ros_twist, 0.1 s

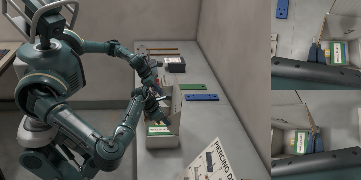R 519 -116 161, 58 13 -81, 21 -98 0, 2. L 522 118 163, 58 -12 -80, -20 -98 0, 2. Base. Camera 335 -964 889, 4 84 -55, 100 -5 0

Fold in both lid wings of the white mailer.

right_twist: {linear: {x: -0.042, y: 0.035, z: -0.041}, angular: {x: 0.09, y: -0.43, z: -0.60}}
right_gripper: {position: 0.000}
left_twist: {linear: {x: -0.046, y: -0.041, z: -0.036}, angular: {x: -0.07, y: -0.42, z: 0.68}}
left_gripper: {position: 0.000}
cmd_vel: {linear: {x: 0.000, y: 0.000}, angular: {z: 0.00}}
